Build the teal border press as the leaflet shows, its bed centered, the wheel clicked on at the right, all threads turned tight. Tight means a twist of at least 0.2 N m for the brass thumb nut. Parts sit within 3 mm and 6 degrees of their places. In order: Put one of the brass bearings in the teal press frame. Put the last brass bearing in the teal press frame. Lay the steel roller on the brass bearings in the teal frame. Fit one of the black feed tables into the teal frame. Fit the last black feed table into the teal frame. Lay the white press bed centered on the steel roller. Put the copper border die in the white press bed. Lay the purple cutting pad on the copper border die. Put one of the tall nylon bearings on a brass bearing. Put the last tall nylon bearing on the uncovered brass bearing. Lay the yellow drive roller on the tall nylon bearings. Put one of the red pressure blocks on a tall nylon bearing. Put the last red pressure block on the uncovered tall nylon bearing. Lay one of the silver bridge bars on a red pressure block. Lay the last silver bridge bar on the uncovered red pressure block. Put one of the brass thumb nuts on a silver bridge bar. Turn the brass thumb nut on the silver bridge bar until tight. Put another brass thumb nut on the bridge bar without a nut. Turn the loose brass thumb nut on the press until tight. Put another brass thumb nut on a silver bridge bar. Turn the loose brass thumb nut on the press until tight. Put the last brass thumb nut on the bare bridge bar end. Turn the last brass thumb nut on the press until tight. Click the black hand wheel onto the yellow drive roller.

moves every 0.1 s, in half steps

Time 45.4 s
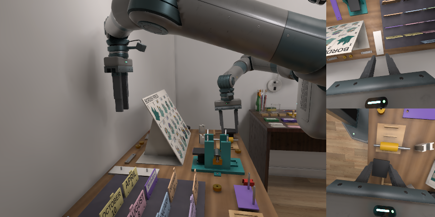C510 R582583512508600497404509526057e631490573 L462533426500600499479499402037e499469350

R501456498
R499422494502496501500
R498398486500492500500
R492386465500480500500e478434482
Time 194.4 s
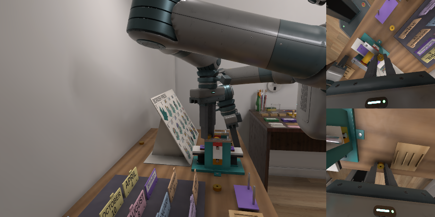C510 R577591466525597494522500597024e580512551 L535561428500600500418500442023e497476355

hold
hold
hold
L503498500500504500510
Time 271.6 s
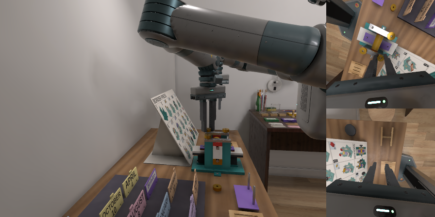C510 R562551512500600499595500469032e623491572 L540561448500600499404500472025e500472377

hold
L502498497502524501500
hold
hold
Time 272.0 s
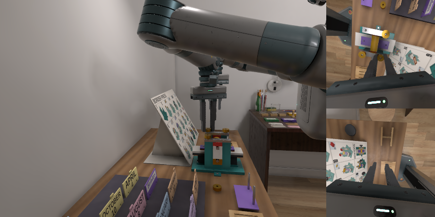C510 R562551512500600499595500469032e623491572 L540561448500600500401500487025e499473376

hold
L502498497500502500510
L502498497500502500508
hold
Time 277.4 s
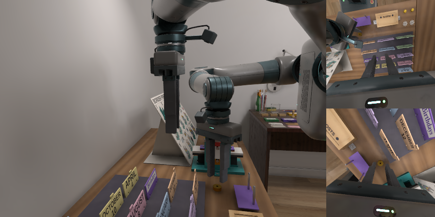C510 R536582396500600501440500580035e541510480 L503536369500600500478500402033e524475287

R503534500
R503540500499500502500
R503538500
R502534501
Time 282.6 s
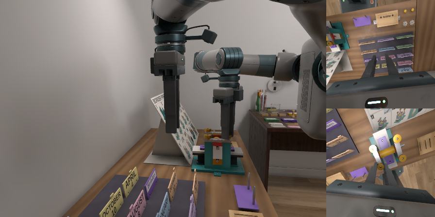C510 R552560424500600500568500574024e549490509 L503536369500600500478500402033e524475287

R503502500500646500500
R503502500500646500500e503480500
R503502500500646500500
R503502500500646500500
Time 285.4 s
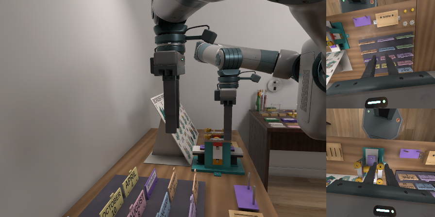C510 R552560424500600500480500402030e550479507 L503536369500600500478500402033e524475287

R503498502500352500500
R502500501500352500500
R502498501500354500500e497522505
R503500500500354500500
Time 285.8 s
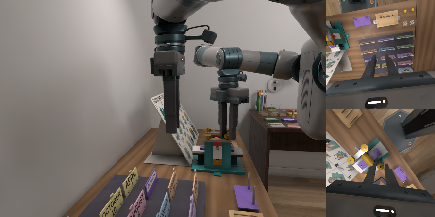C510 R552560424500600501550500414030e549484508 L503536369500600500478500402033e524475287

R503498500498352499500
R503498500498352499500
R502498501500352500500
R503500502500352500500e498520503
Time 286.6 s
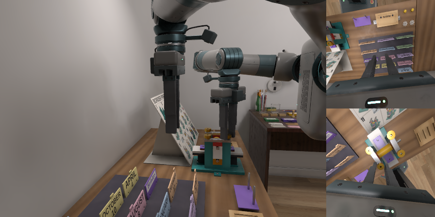C510 R552560424500600500581500558030e549491508 L503536369500600500478500402033e524476287

R502500501500352500500
R503500500500354500500e498520503
R503498502500354500500
R503498500500352500500
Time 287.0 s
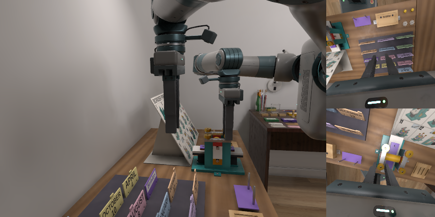C510 R552560424500600500502500600030e548494508 L502536369500600500478500402033e524475287

R503498500500352500500
R502498501500352500500
R502498501500352500500e499514504
R503498502500352500500
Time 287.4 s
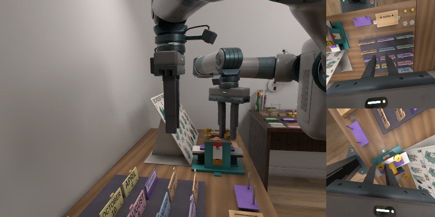C510 R552560424500600500427500568030e548497508 L502536369500600500478500402033e524475287

R503500502500368500500
R504500501500444500500
R503500500499534502469
R502498501499604502500
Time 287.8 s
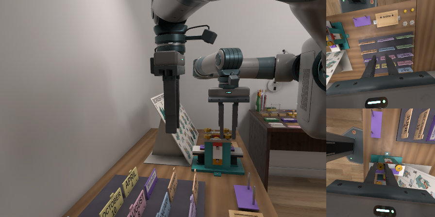C510 R552560424500600500405500532025e548498508 L503536369500600500478500402033e524475287

R502498501500636500500e502482504
R502498501500644500500
R502498501500646500500
R503498500500648500500
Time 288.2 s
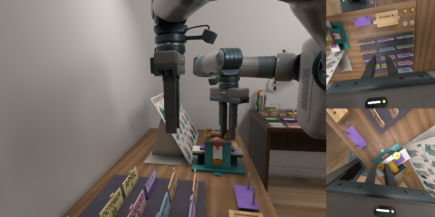C510 R552560424500600500455500589025e548496509 L503536369500600500478500402033e524475287

R503498500500648500500
R503498500500648500500
R503498500500648500500e502478497
R503498500500648500500
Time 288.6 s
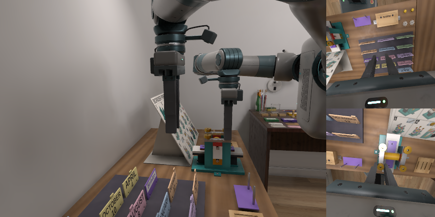C510 R552560424500600500536500593025e548493509 L503536369500600500478500402033e524475287

R503498500500648500500
R503498500500648500500
R503498500500648500500
R503498500500648500500
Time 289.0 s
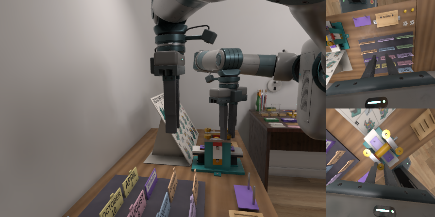C510 R552561424500600500593500537025e549490509 L503536369500600500478500402033e524476287

R503498500500648500500e503476500
R503496500500648500500
R503496500500648500500
R501496498500648500500
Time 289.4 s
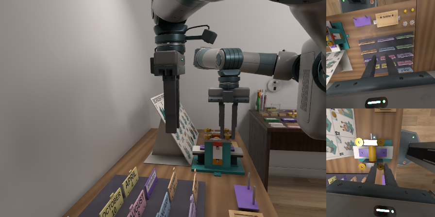C510 R552561424500600500590500456025e549486508 L503536369500600500478500402033e524475287

R501496498500648500500
R501496498500648500500e504472501
R501496498500648500500
R501496498500648500500
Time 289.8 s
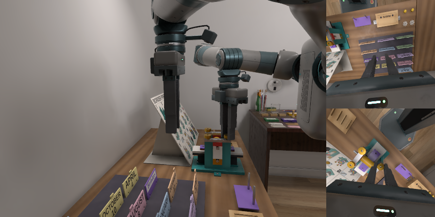C510 R552561424500600500528500404025e550482508 L503536369500600500478500402033e524476287

R501496498499648502500
R501496498499648502500
R500496500499648502500
R500496500500648500500e507470497
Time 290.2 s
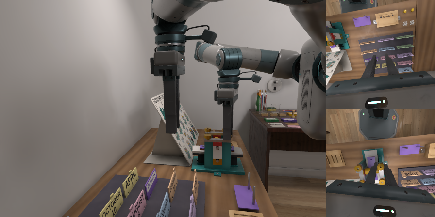C510 R552561424500600500447500415025e551478507 L503536369500600500478500402033e524475287

R500496500500640500500
R502496501499602502500
hold
hold
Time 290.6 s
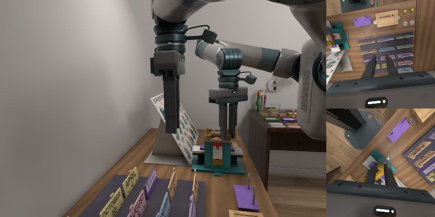C510 R552561424500600500407500462025e551474507 L503536369500600500478500402033e524476287

hold
hold
hold
R502496501500454500510
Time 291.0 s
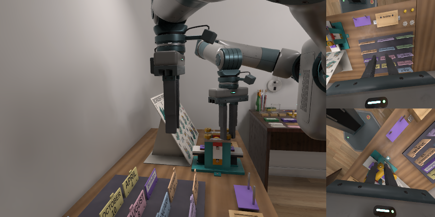C510 R552561424500600500407500465025e551474507 L502536369500600500478500402033e524475287

R502496501500408500506
R502496501499372502500
R502498501499358502500
R503500500499354502500e495528504
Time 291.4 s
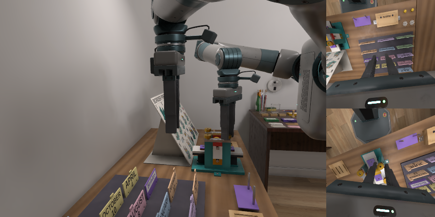C510 R552560424500600500442500419031e551478508 L503536369500600500478500402033e524475287

R503500500500352500500
R504500501500352500500
R504498501500352500500
R503498502500352500500
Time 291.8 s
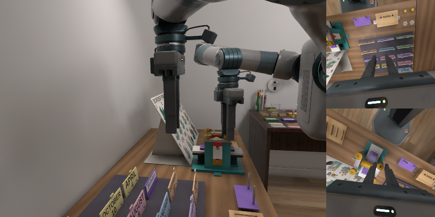C510 R552560424501600500521500402031e550482508 L503536369500600500478500402033e524476287

R502498501499352502500
R502500501500352500500e496522502
R502498501499354502500
R502498501500354500500
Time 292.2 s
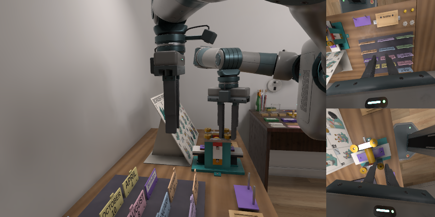C510 R552560424500600500587500450031e549486508 L502536369500600500478500402033e524476287

R504498501500352500500
R504500501500352500500
R503498502500352500500
R502498501500352500500e497522500
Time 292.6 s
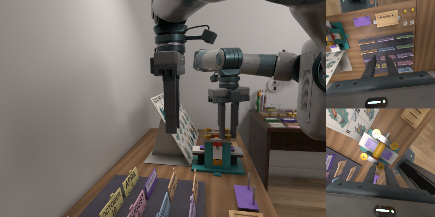C510 R552560424500600500595500530031e549490508 L503536369500600500478500402033e524476287

R502498501500352500500
R502498501500352500500
R503500500500352500500e498518503
R503500500500352500500
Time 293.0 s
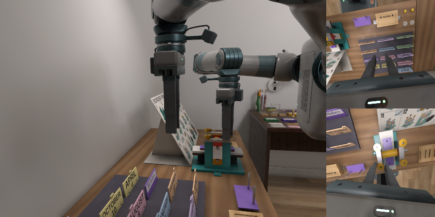C510 R552560424500600500542500591031e548493509 L503536369500600500478500402033e524475287

R502498501500352500500
R503498502500352500500
R503498502500354500500
R503498502500354500500
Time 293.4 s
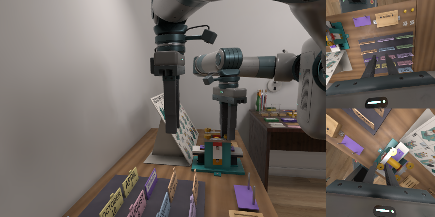C510 R552560424500600500461500592031e548496509 L503536369500600500478500402033e524475287

R503498500499352502500e500514497
R503498500499352502500
R503500500500368500500
R502500501500444500500
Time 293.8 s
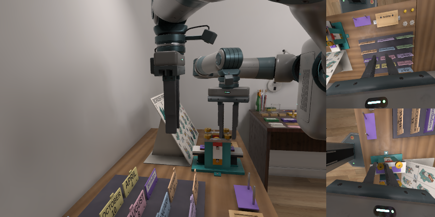C510 R552560424500600500406500535031e548498509 L503536369500600500478500402033e524475287

R502500501500534500469
R502498501500604500500
R503498502502634501500
R503498502502644501500e501480498
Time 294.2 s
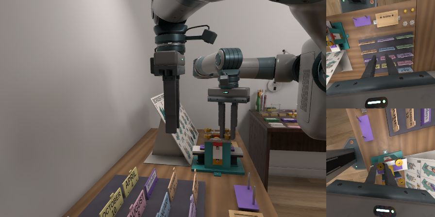C510 R552560424500600500423500564024e548498509 L503536369500600500478500402033e524475287

R503498502502646501500
R504498501500648500500
R504498501500648500500
R504498501500648500500
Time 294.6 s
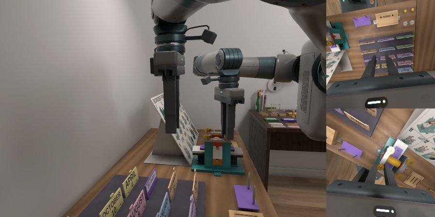C510 R552560424500600500495500600024e548495509 L502536369500600500478500402033e524476287

R504498501500648500500
R504498501500648500500e502474497
R503498500500648500500
R504498498500648500500
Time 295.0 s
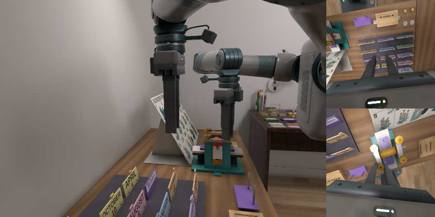C510 R552561424500600500570500571024e549491509 L502536369500600500478500402033e524476287

R504498498500648500500
R504498498500648500500
R504496498500648500500
R504496498500648500500
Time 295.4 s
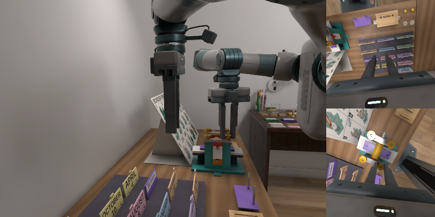C510 R552561424500600500600500506024e549488509 L503536369500600500478500402033e524476287

R501496498500648500500e503476500
R501496498500648500500
R501496498500648500500
R501496498500648500500
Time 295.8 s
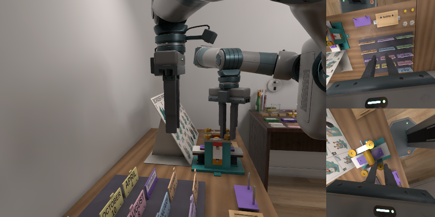C510 R552561424500600500564500423024e549484508 L503536369500600500478500402033e524475287

R501496498500648500500
R501496498499648502500e506472499
R501496498499648502500
R500496500499648502500
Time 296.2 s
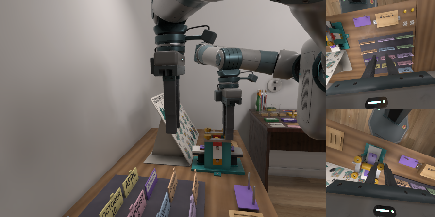C510 R552561424501600500486500401024e550480508 L503536369500600500478500402033e524475287

R500496500500648500500
R500496500500648500500e506468495
R500496500502640501500
R500496500502600501500
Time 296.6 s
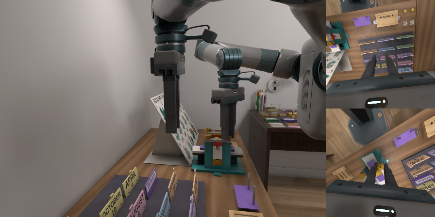C510 R552561424500600500424500435024e551476507 L503536369500600500478500402033e524475287

R502496501502556501500
hold
hold
R502496501500502500500
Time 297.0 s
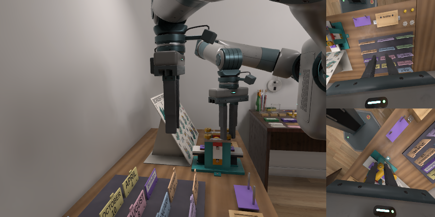C510 R552561424500600500407500464024e551474507 L502536369500600500478500402033e524475287

hold
R502496501500476500510
R502496501500430500506
R502496501500390500500
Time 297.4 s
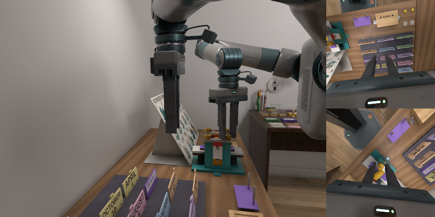C510 R552560424500600500412500453034e551474507 L503536369500600500478500402033e524475287

R503498502500366500500
R503500502500356500500
R504500501500352500500
R503500500499352502500e496526502
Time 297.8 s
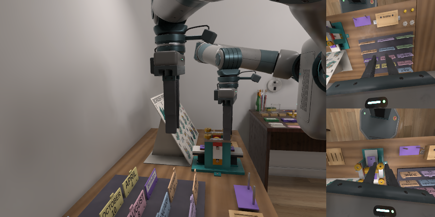C510 R552560424501600500470500405030e550480508 L502536369500600500478500402033e524475287

R502500501500352500500
R502498501500352500500
R502498501500352500500
R503498502500352500500
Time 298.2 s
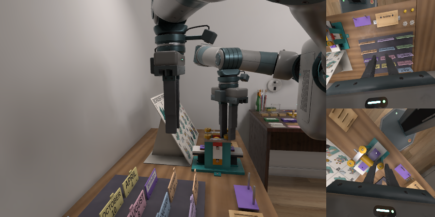C510 R552560424500600500541500409030e549483508 L503536369500600500478500402033e524476287

R503498502500354500500
R503498502500354500500e498520503
R504498501498352499500
R503500500500352500500
